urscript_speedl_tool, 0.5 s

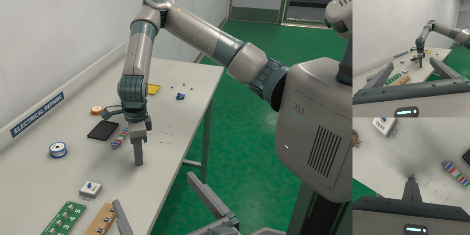R -118 645 748, 0 100 0, -23 0 97, 0. L -32 398 373, -43 10 90, 90 -5 44, 128. Camera 657, 0 54 84, 100 0 0

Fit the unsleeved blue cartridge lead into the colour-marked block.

speedl(in_tool([0.004, 0.030, -0.039, 0.00, 0.00, 0.04]), a=5) # right
rq_move(249) # right
speedl(in_tool([0.000, -0.001, 0.000, 0.00, 0.00, 0.00]), a=5) # left
rq_move(0) # left
